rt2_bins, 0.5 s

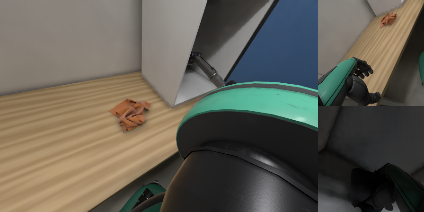R 503 -754 904, 23 -13 -96, 84 -48 27, 21, tips 15 26 124, 22 59 126, 4 66 125, -12 57 121, -29 107 100. L 289 397 988, 5 -6 -100, -64 76 -8, 53, tips 15 -13 125, 21 -80 125, 4 -81 126, -13 -81 121, -28 -83 110. Base. Head -50 39. Camera 124 -65 1267, 40 -59 -70, -75 -65 12

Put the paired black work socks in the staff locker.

0 150 122 93 128 128 127 202 128 128 128 128 128 128 128 128 128 128 128 128 128 128 128 128 128 128 128 128 128 115 128 128 128 128 128 128 128 128 128 128 128 128 128 128 128 128 128 128 128 128
